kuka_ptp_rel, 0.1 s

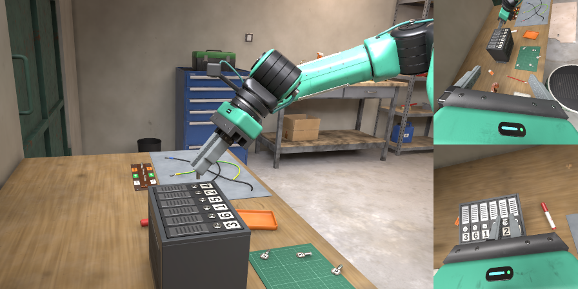R joints 63 38 -63 108 -146 90 67, 694 -199 211, 63 -12 -77, -18 -98 1, 17. L joints 42 44 -13 117 -87 86 -52, 560 210 361, 27 -76 -59, -91 0 -42, 110. Torso joints 674. Camera 936 330 422, -44 -85 -28, -89 45 4

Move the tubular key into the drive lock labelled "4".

R: PTP_REL {A1 -0.50, A2 0.79, A3 0.05, A4 0.21, A5 -0.07, A6 -0.69, A7 -0.15}
R: GRIP(0.0)
L: PTP_REL {A1 -0.02, A2 0.00, A3 0.01, A4 -0.04, A5 0.02, A6 0.00, A7 -0.05}
